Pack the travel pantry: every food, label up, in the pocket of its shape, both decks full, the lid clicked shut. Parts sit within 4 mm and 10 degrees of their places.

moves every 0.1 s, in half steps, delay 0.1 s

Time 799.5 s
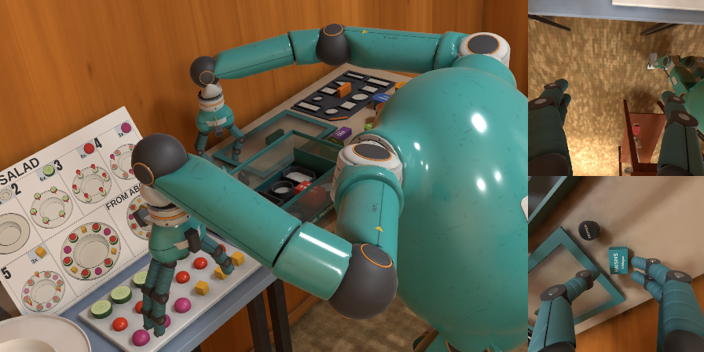C533 R447726616501600500403501475043t500469645i512529646m488529646e520662622 L453676443501600499567500575126t500575645i512426647m488426647e512651415

R500500500501500502500
hold
hold
R498510497
R495520496498500501500
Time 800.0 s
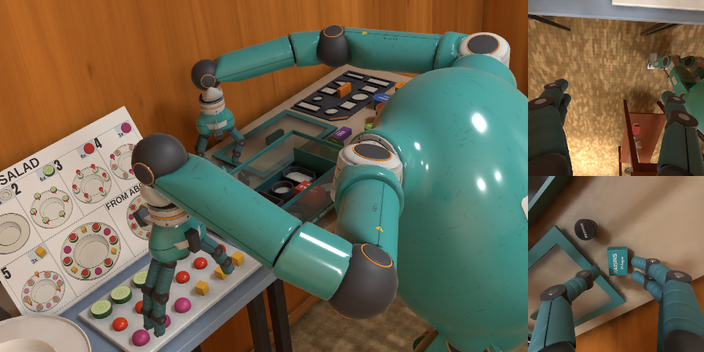C533 R446727617500600501403500475043t500469645i512529646m488529646e521663623 L453676443501600499567500575126t500575645i512426647m488426647e512651415

R495524496
R499522498t500504500i500496500m500496500
R500518500t500508500i500493500m500493500
R500512500t500506499i500496499m500496499
Rt500502500i500498500m500498500
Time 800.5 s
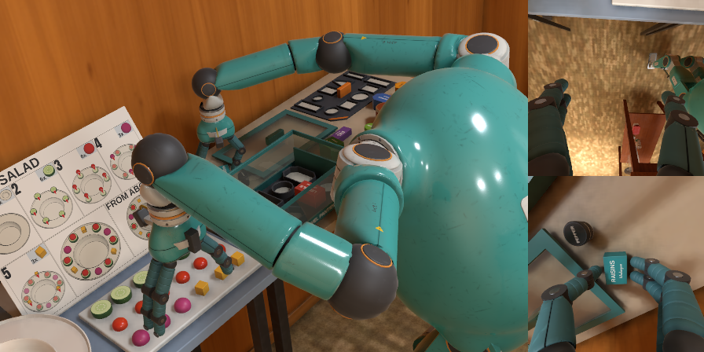C533 R446732616500600500403500475037t500472645i512527646m488527646e520666622 L453676443501600499567500575126t500575645i512426647m488426647e512651415

R500502500t500505500i500496500m500496500
Rt500504501
Rm500496500
Rt500504498i500497499m500497499
Rt500512495i500491497m500491497
R500498500t500517493i500487496m500487496
R500482500t500516494i500488496m500488496
